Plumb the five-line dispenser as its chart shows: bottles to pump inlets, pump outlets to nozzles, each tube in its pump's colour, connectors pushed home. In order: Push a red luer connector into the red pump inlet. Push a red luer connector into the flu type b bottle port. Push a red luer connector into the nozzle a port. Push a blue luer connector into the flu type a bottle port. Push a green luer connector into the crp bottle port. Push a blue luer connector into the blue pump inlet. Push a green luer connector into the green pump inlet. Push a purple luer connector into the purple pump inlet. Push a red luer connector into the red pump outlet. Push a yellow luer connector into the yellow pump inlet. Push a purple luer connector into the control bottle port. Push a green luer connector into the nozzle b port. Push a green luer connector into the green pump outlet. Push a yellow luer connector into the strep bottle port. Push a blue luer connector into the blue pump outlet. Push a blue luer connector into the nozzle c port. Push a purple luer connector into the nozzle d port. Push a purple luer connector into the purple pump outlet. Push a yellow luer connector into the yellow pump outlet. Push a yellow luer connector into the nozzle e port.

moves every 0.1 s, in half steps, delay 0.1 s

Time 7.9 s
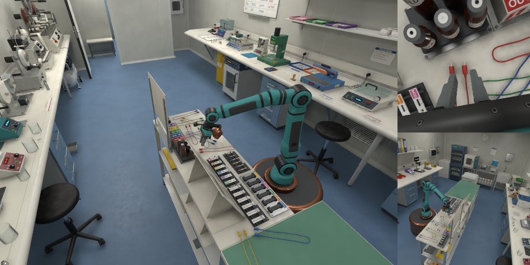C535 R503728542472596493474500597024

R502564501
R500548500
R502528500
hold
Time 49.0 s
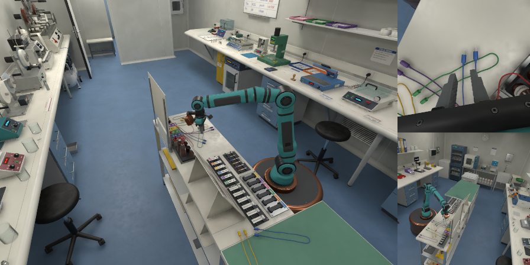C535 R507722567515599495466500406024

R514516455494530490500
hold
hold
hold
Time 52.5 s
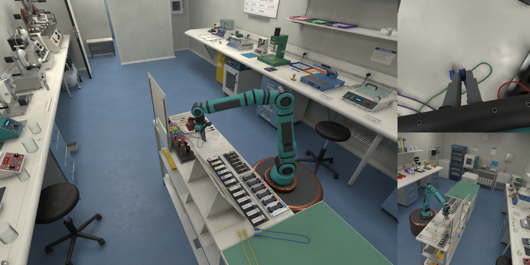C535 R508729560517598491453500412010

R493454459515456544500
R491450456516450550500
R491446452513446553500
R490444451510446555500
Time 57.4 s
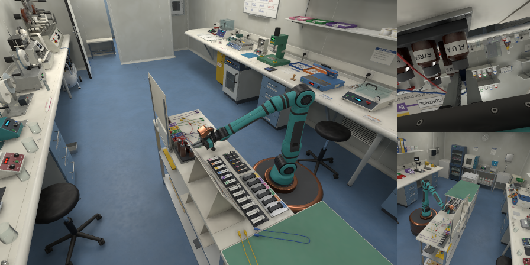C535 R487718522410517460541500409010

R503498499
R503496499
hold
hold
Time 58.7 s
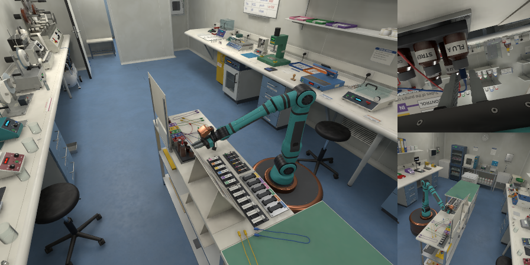C535 R488717523410519460541500409020

R558452572508490482500
R544460582513488475500
R531472583516486472500
R522480587518486469500
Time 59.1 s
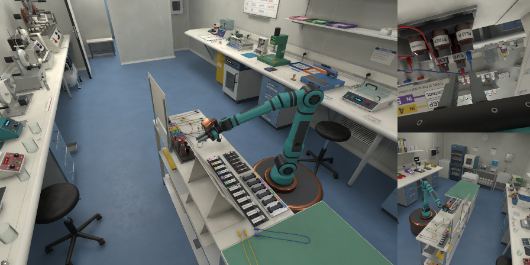C535 R497710533415528456545500411020

R519480598521484464500
R522478610525482459504
R523478624529480454500
R526478633532478452500
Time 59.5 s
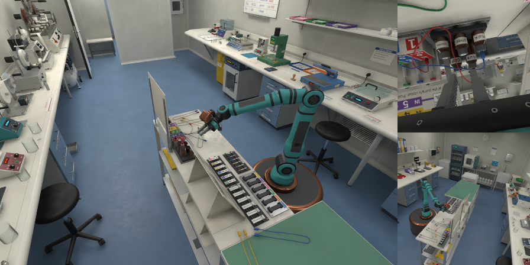C535 R499707548426548453554500416024

R526476639536478452500
R528474641539476451500
R527472642540476453500
R526472641540476453500
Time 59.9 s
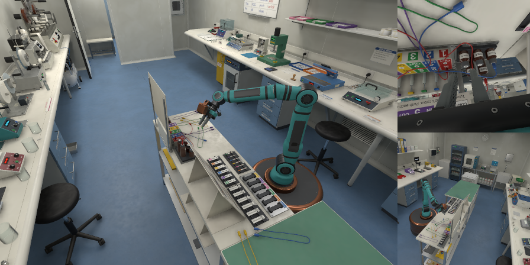C535 R503704569447572456564501423024

R527474635539478457500
R525474628539478460500
R522478607535480467500
R518480584528484475500
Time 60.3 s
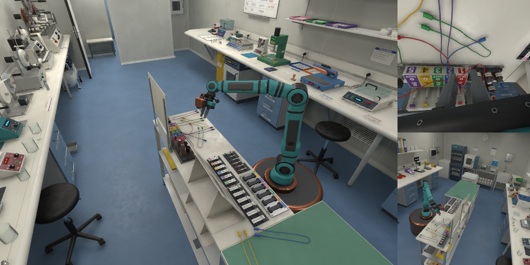C535 R507700590469590468572500431024

R511486553518490484500
R507490526510494491500
hold
hold
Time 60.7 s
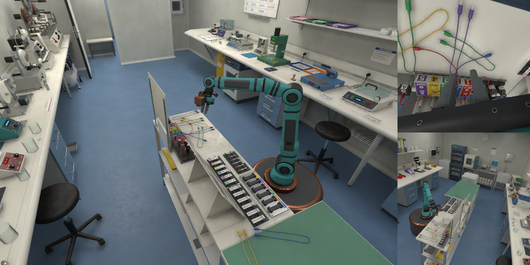C535 R508698599480595476576500435024

hold
hold
R498510501505488496500
R494524505512476492500
R486542512521462488500
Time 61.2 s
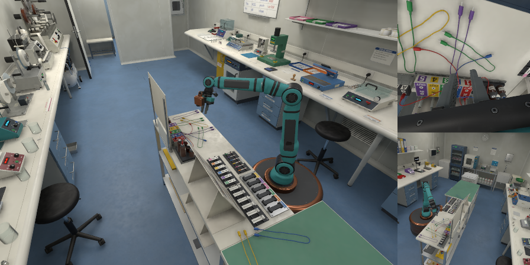C535 R508698599481595477577500436024

R482554516528450483500
R479560519533442481500
R477564521536438483500
R477566521540438487500
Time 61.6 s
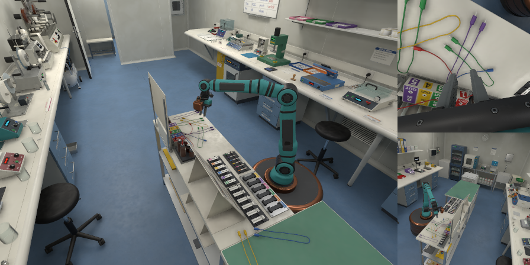C535 R506706601492599486590500455024

R478566522541438490500
R479562519542438494500
R479558519538442496500
R484550514532450498500
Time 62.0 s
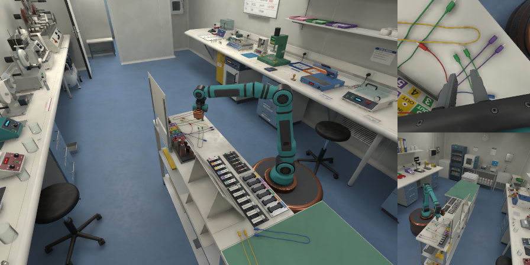C535 R502717605500600506599500487024

R487538513524462501500
R494522508516476502500
hold
hold
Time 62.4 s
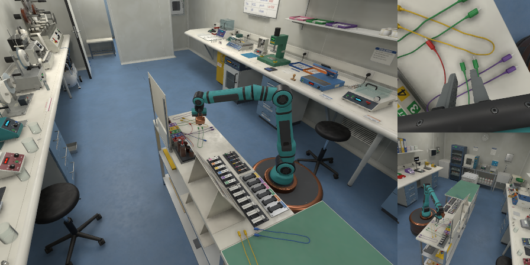C535 R499724607498598521599500511024

hold
hold
R502522498
R500546498
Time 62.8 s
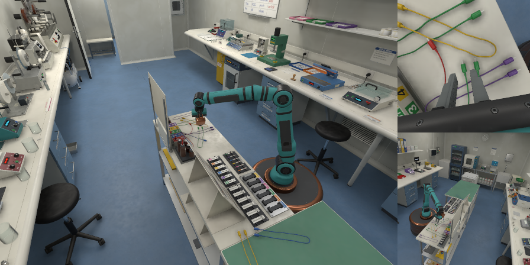C535 R499724607497597522599500513024

R500568498
R498574500
R500564500
R500548500
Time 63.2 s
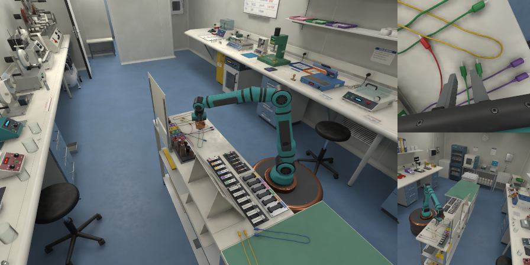C535 R499734607497597522599500513024

R502528498
R502512498
hold
hold
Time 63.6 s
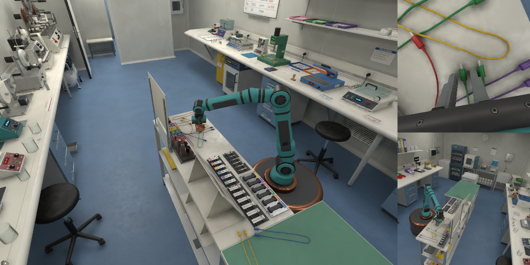C535 R499740607497597522599500513024

R502498500500500500476
hold
hold
hold
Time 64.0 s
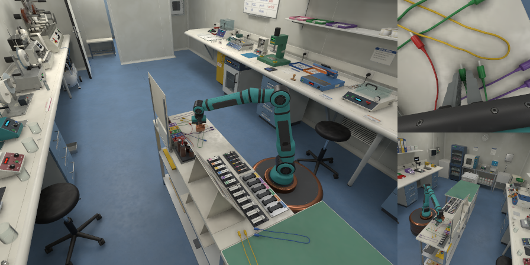C535 R498740607497597522599500513010

R502496498
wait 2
R502478498
R502454496498502500500
R500422486492510499500
R495402473484522498500
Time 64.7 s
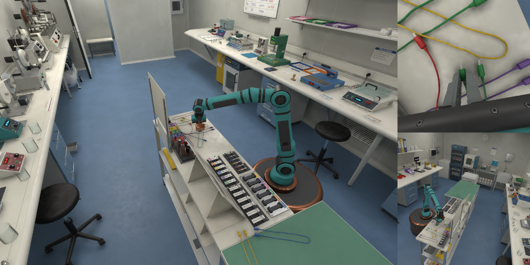C535 R498736607497598522599500513010

R492404451472538499500
R488414435462550501500
R485428421456560504500
R483434417452564508500
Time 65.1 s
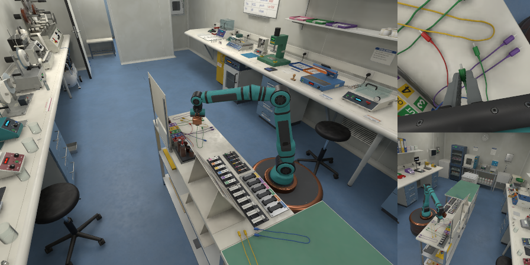C535 R497722600500600508600500493010

R482438413451566512500
R482438412450566516500
R482438411452566523500
R482438412455566527500
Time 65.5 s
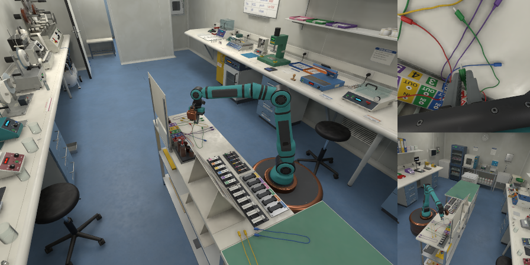C535 R494713587493598484591500459010

R483438412459564530500
R481438413459564533500
R477442410460564537500
R472446405463562543500
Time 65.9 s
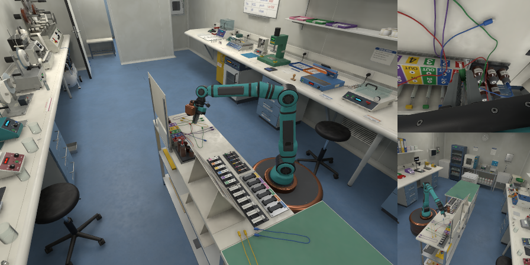C535 R491704574470590469572500431010

R459454398463556550500
R448462389462548557500
R435476385463536562500
R428488387465526563500
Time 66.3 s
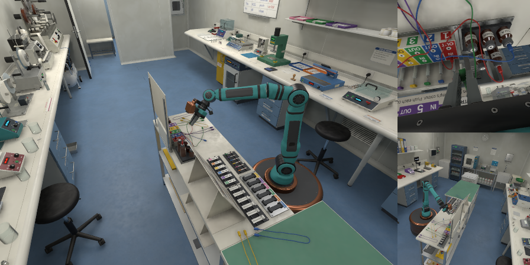C535 R484697558440572466549500413010

R429498399472516557500
R437506415478510549500
R443508429482504542500
R449512439483502536500
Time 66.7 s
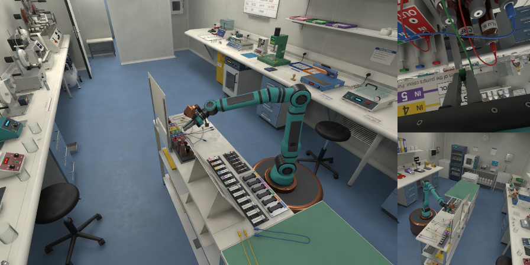C535 R473697543419546463542500409010

R453510444485502533500
R464508457488502527500
R479502473
hold
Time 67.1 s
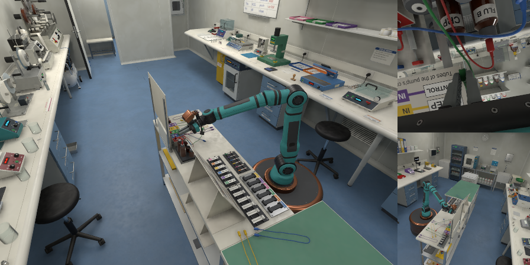C535 R465698534413529461541500409010

hold
hold
hold
hold
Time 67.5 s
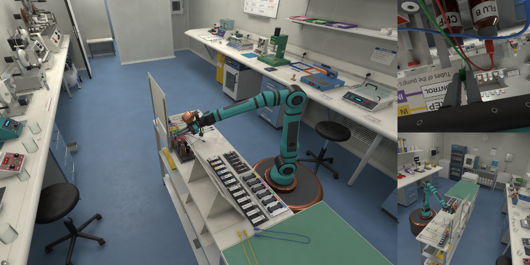C535 R465699533412526461541500409010

hold
hold
hold
hold
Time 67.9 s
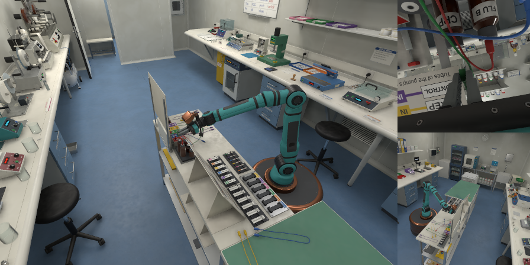C535 R465699533412526461541500409010

R506504501
R509514504
R511522505
R511526505
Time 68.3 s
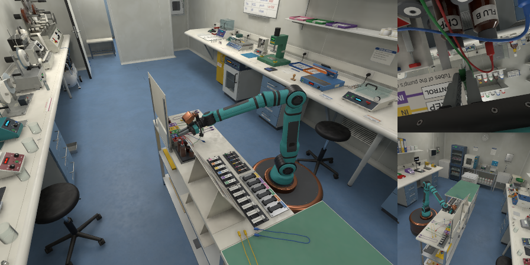C535 R465700534412526461541500409010

R507524503
R506520501
hold
R503504499
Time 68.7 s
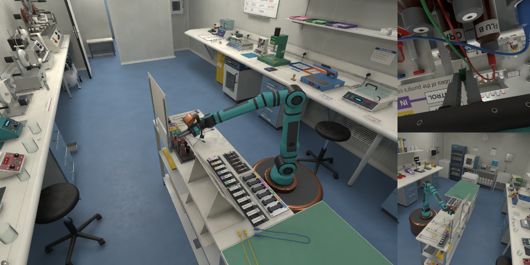C535 R466704534412526460541500409010

hold
hold
hold
hold
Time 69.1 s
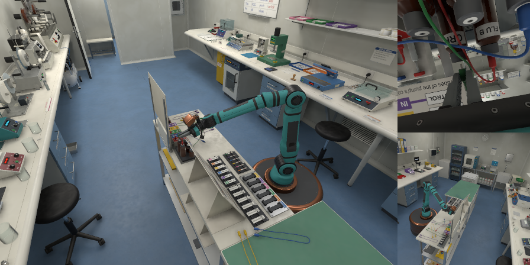C535 R466704534412526461541500409010

R503502499
R503508499
R503514499
R503518499
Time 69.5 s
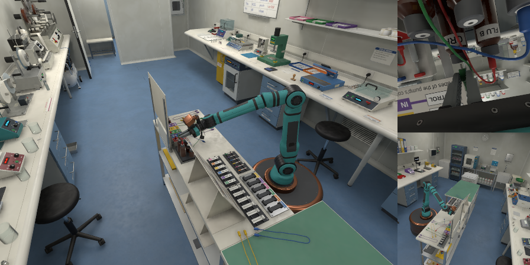C535 R466705534412526461541500409010

R503522499
R503526499
R503524499
hold
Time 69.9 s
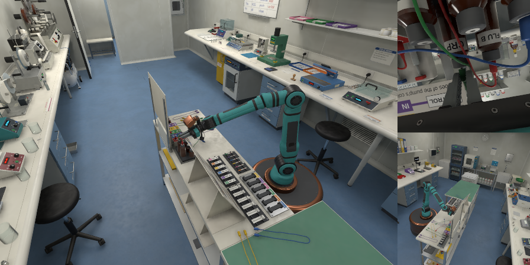C535 R466707534411524461541500409010

R503504499
R503498499
R503496499
hold
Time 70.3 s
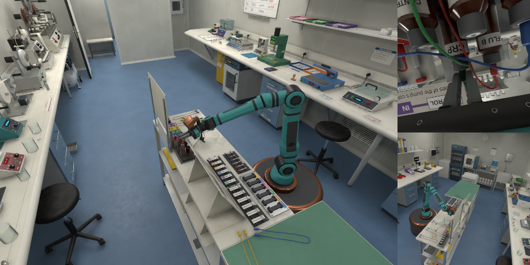C535 R466708534412525461541500409010

hold
hold
R503496499500500500510
hold
hold
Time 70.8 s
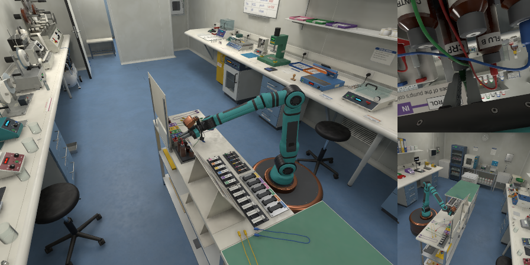C535 R466708534412526461541500409014

hold
R506494501
R523484508
R542470519501500498500
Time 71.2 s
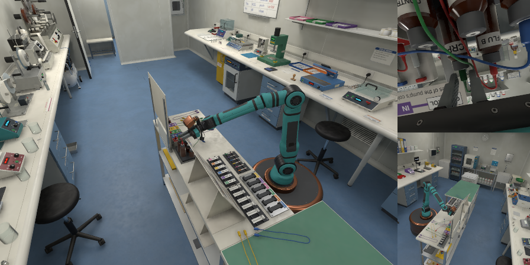C535 R466708534412526461541500409020

R565462536504504491500
R580460547508508482500
R581468553512512473500
R575476554513512469500
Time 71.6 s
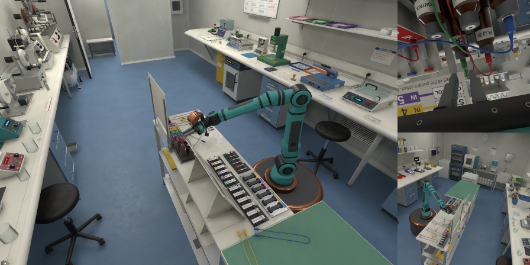C535 R475703540413532463539500408020

R563484552515514465500
R556490550514514465500
R555492553513516460500
R562492558514518456500
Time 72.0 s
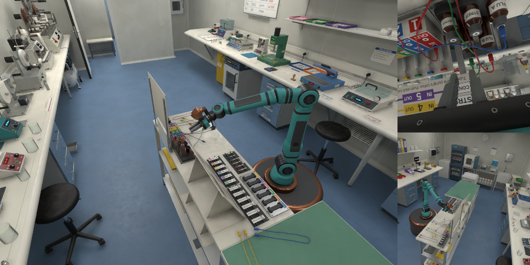C535 R485701547418549471533500406020

R571492566514520452504
R579492575515522444500
R590492584516524436500
R596490591515526432500
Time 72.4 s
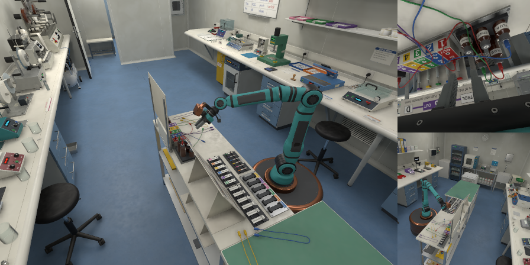C535 R496700557431570482524499403024

R598488592514528429500
R589488580510524437500
R571490563508520449500
R550494542504512464500
